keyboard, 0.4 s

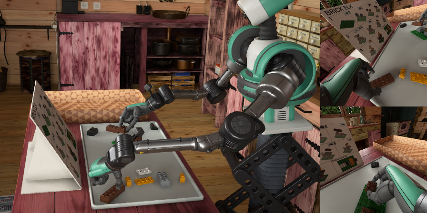R -120 638 1619, -42 76 -49, -76 0 65, 16, tips 15 25 124, 15 65 125, 7 45 63, -10 42 56, -22 41 51. L -129 654 1171, 16 94 31, 88 1 -47, 29, tips 15 -16 124, 15 -77 125, 6 -43 74, -10 -40 66, -22 -39 59. Base. Camera 711, 1 32 95, 100 -4 0

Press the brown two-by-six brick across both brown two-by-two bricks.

R> d4 f5 w1 q1 x15 ring 0 2 -1
